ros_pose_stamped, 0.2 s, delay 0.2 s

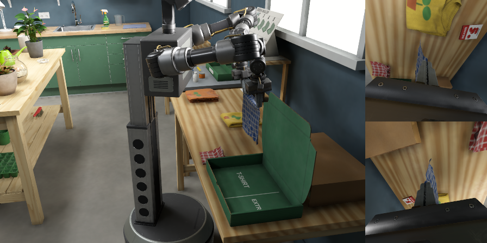R 500 -81 1051, 10 15 -98, -93 -34 -14, 2. L 429 112 1051, 19 -12 -97, 93 34 14, 2. Base. Camera 459 -1657 1658, -19 89 -41, 98 20 -2
right_pose: {position: {x: 0.4998, y: -0.0809, z: 1.0513}, orientation: {x: -0.817, y: 0.569, z: 0.003, w: 0.089}}
right_gripper: {position: 0.0018}
left_pose: {position: {x: 0.4287, y: 0.1121, z: 1.0506}, orientation: {x: 0.576, y: 0.810, z: 0.005, w: 0.113}}
left_gripper: {position: 0.0017}
base: {forward: 0.0000, left: 0.0000, turn_left: 0.000}

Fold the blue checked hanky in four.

right_pose: {position: {x: 0.5005, y: -0.0824, z: 1.0515}, orientation: {x: -0.818, y: 0.569, z: 0.001, w: 0.087}}
right_gripper: {position: 0.0000}
left_pose: {position: {x: 0.4285, y: 0.1136, z: 1.0505}, orientation: {x: 0.575, y: 0.811, z: 0.007, w: 0.110}}
left_gripper: {position: 0.0000}
base: {forward: -0.0002, left: 0.0000, turn_left: 0.000}
